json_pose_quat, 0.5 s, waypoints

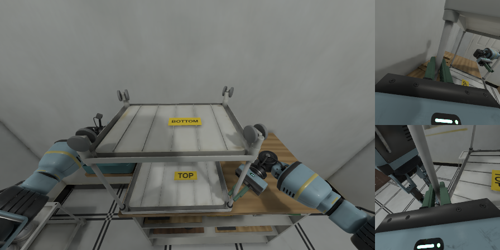R 353 -161 129, -57 76 -31, 80 60 0, 13. L 625 307 253, 48 -87 2, -87 -48 0, 12. Base. Head 3 36. Camera 109 4 632, 81 4 -58, 5 -100 0
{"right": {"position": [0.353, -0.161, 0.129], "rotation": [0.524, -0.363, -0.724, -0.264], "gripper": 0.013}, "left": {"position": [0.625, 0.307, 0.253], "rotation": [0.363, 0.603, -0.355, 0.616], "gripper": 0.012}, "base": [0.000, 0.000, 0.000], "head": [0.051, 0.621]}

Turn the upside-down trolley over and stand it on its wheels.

{"right": {"position": [0.349, -0.166, 0.152], "rotation": [0.529, -0.368, -0.718, -0.262], "gripper": 0.000}, "left": {"position": [0.625, 0.302, 0.269], "rotation": [0.368, 0.611, -0.350, 0.608], "gripper": 0.000}, "head": [0.052, 0.622]}
